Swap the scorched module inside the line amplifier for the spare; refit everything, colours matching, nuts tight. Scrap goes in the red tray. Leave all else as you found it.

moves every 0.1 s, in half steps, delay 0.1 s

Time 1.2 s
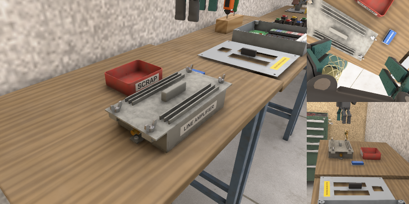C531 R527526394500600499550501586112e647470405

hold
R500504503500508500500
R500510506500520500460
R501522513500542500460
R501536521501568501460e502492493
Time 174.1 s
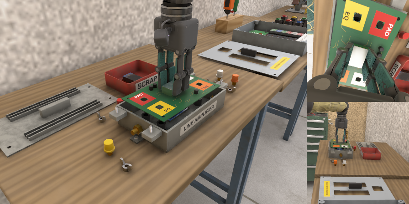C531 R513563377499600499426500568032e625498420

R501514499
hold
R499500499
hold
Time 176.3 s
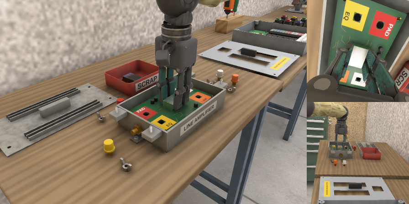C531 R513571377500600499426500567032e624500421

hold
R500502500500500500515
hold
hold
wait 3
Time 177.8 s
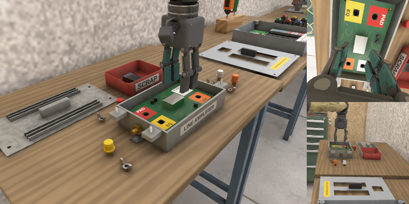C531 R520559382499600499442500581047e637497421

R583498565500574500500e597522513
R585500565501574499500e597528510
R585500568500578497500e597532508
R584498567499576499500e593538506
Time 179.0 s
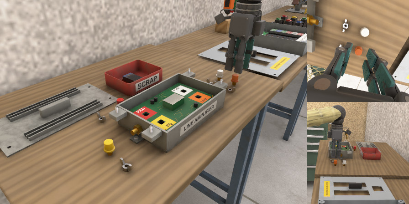C531 R564566417499600499567501574036e683521425

hold
R500500500
hold
R499506499
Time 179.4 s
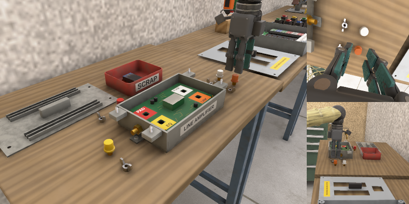C531 R564566417500600499567501574036e683520425

R500518500
R500528500
R499530501
R499524499
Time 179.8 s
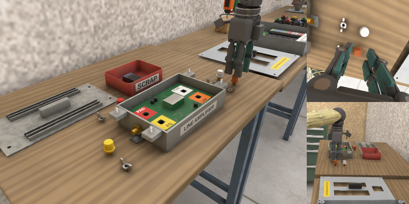C531 R564571418500600499567501574036e683522425

R500516497
R500510497
R500506500
hold
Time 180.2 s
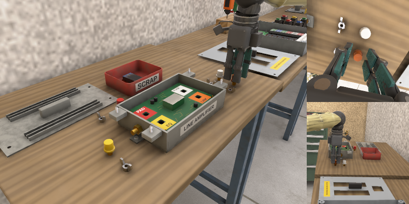C531 R564575418500600499567501574036e684523425

hold
R500498497500500500465
hold
R499500499
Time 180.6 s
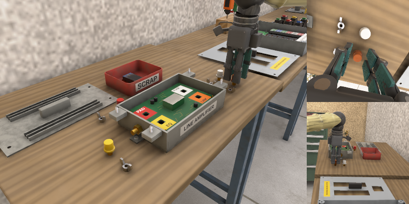C531 R564575418500600499567501574024e684523425

hold
hold
hold
R497486497
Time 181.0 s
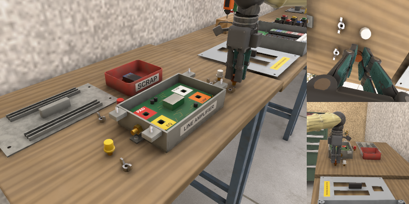C531 R564575418500600499567501574014e683523425

R493470493
R477448478
R460430463
R442426447e439436496
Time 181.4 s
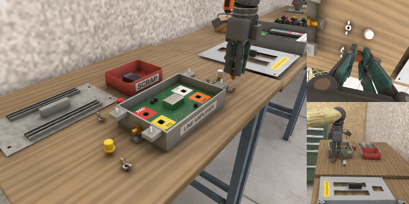C531 R559564413500600499567501574014e678515424

R434434435
R430460434
R427482434
R427510434e421458492
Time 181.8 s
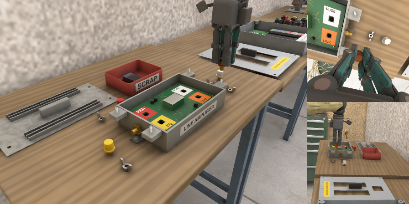C531 R546555401500600500567500574014e666503423

R431530435e424474495
R444542449e435482495
R459542462e451492497
R477530478
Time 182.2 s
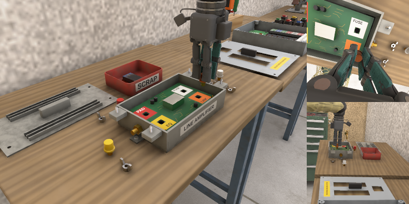C531 R531563388501600499567500574014e646495421

R493514493
R499504499
hold
hold
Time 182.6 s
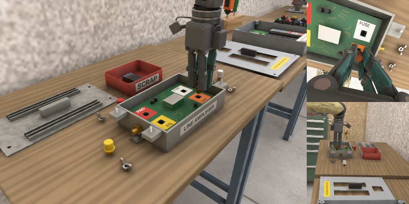C531 R530564387500600499567501574014e645495421

R500506500
R500510500
R500514500
R501516499
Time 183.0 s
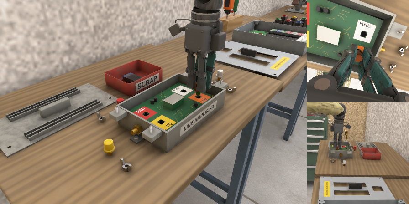C531 R530566387500600499567501574014e645496421

R500520497
R499524499
R499528499
R499528499e498516507
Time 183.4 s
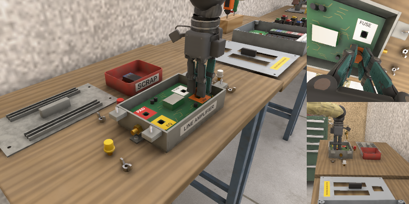C531 R530570387500600500567500574014e644496421

R499532499
R500536500
R500530500
hold
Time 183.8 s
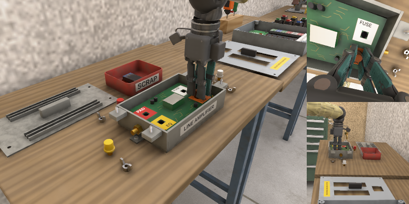C531 R530571387499600500567501574014e644498422

R499520499
R499510499
R499502499
R499496499
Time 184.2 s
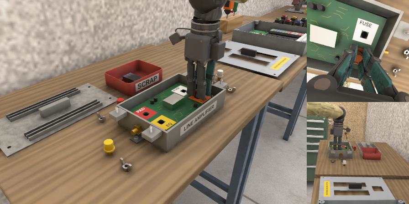C531 R530571387500600499567500574014e644497422

R499494499
hold
hold
R499494499501500501522
hold
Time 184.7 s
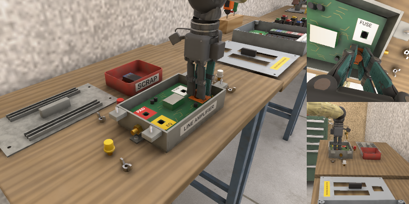C531 R530571387500600499567500574014e644497422

hold
hold
R500492500
R501478499
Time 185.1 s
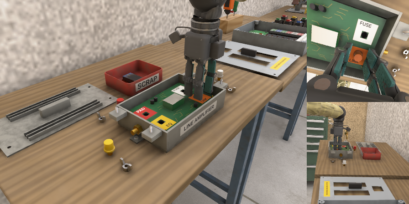C531 R530569387500600500567501574037e644496422

R501462501e507494499
R505450509e514494498
R519458529e531502501
R535474555e551518507
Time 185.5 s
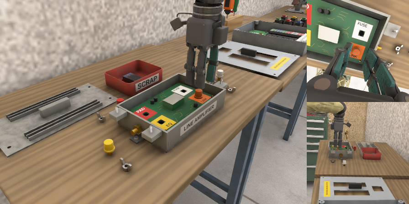C531 R532560390499600500567501574037e648496421

R547490579e563534512
R556500593e569542512
R559506598e572548512
R560512597e568552511
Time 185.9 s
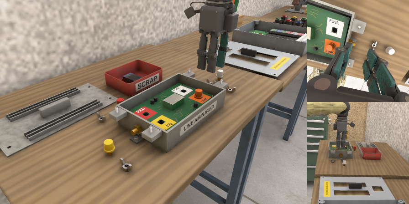C531 R544559409499600499567501574037e663505424

R555526588
R544536574
R528532548
R512516522
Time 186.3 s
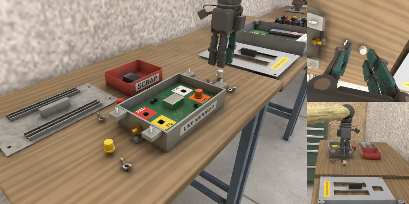C531 R553566425499600499567501574037e674514425

R503504506
hold
hold
R500512500
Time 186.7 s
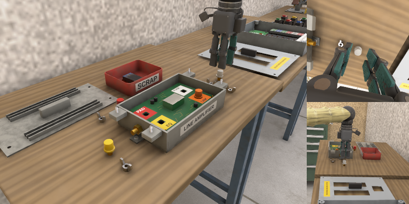C531 R554567426499600500567501574037e674514425

R500524497
R500530497
R499528499
R500522500
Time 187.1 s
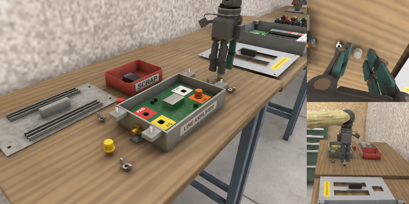C531 R554572426499600500567501574037e674516426

R501514499
R500506497
R499502499
R499500499
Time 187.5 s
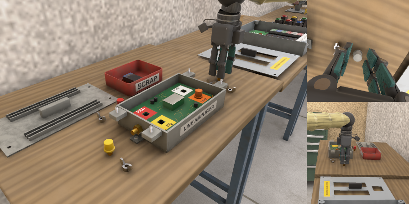C531 R554575426499600500567501574037e675516426

hold
R499498499500500500464
hold
hold
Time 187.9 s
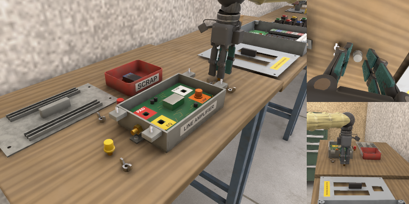C531 R554575426499600500567501574018e674516426

hold
hold
hold
R499488496
R495472491e494496500
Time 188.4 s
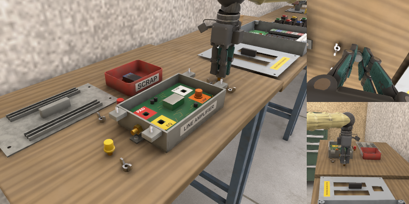C531 R554575426499600500567501574015e674516426

R478450477
R460438460
R443438444
R429448432e428442490
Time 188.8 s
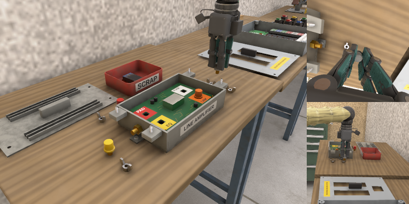C531 R548564420499600500567501574015e666507424

R423470427e420450490
R423492427e418456489
R428504428e421462486
R433512434e428472488
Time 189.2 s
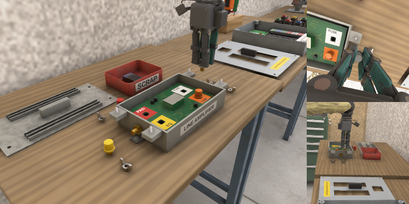C531 R531558404500600500567500574015e648497422

R451522450499500501500
R469532469
R485526487
R496514496
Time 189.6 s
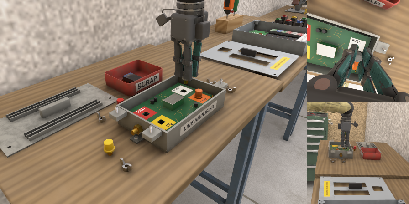C531 R522563395500600500567500574015e638494420

hold
hold
R500500500
hold
hold
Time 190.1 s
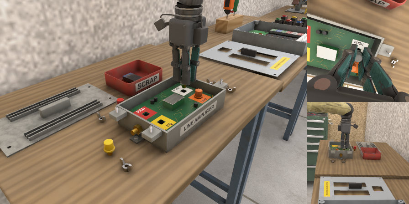C531 R521565395500600499567501574015e638495420

R499504499
R499510499
R500514500
R500516500
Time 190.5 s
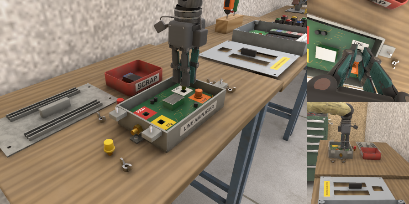C531 R521567395500600499567501574015e638495421

R501520499
R500524497e497514506
R499526499
R500528500
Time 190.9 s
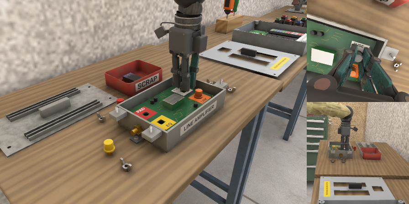C531 R521570395499600500567501574015e638496421

R500532500
R500536500
R500534500
hold
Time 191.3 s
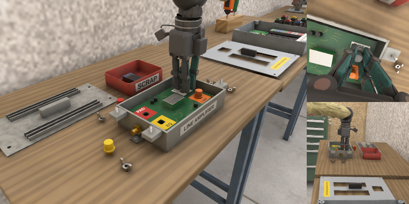C531 R521571395499600500567501574015e638497421

R500520500
R500510500
R500502500
R499494499
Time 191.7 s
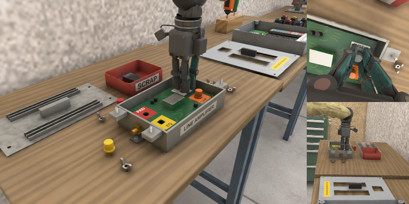C531 R521571395499600499567501574014e638497421

hold
hold
R499494499500500500522
hold
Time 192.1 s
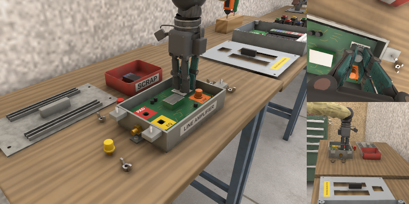C531 R521571395500600499567501574014e638496421

hold
R501498499
hold
hold
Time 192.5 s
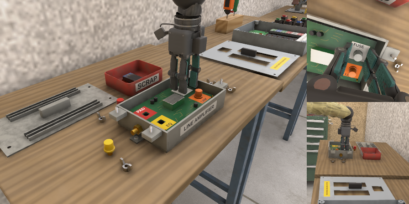C531 R521570395500600499567501574037e638496421

R499492499
R499478499e503498500
R493468496e497494497
R479468492e482486492
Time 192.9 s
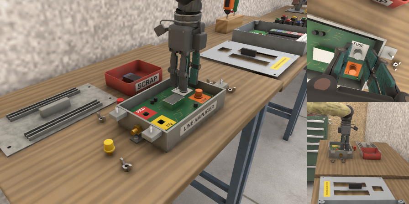C531 R521567395500600499567501574037e638496421

R454476486e454480486
R423488476e423480479
R401498470e400482472
R389502466e389486466
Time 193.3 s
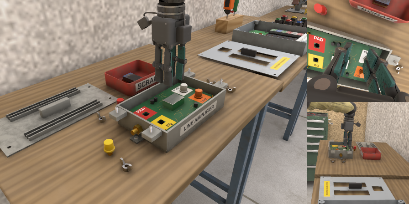C531 R509563391500600499567501574037e628492418

R389500466e389490464
R392500467e397496462
R412506473e418502467
R443518482
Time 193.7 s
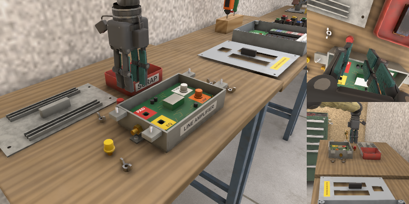C531 R485563384501600499567500574037e604490410

R471520492
R490514498
R497506500
hold
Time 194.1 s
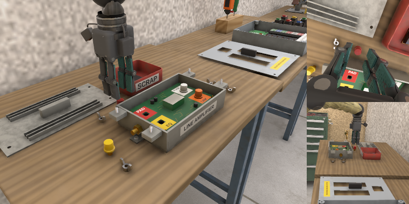C531 R479567382500600499567501574037e595491407

hold
hold
R500512500
R500526500
R500532500
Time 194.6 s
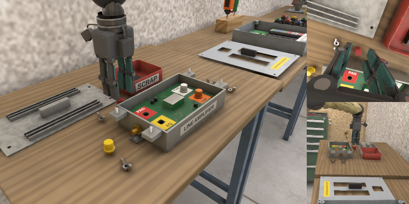C531 R479568382500600499567501574037e595492407

R500528500e498514507
R500520497e498514507
R501514499
R500508500
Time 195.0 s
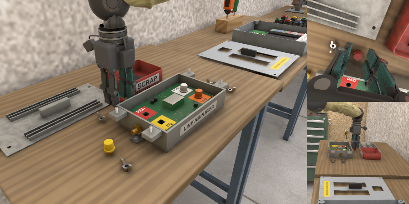C531 R479574382500600499567501574037e594494408

hold
hold
R501500499500500500464
hold
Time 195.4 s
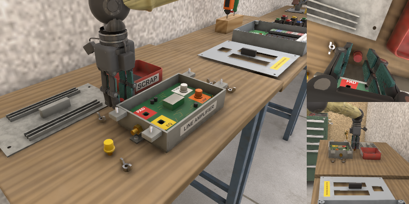C531 R479575383500600499567501574037e594495408

hold
hold
hold
hold
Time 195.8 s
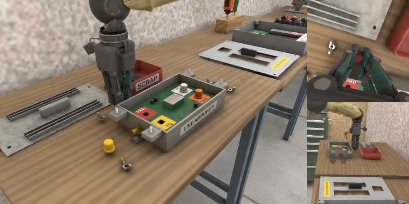C531 R479575383500600499567501574015e594495408

R499486499
R499470499
R502448496
R506432495e513476493
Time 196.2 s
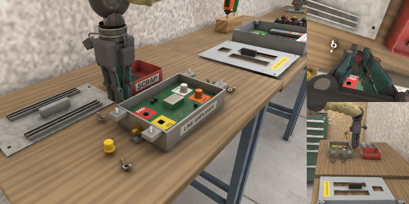C531 R479569382500600499567501574014e595492407

R518436484e521476496
R534454469e530476500
R554480452e539478504
R563502444e541486508
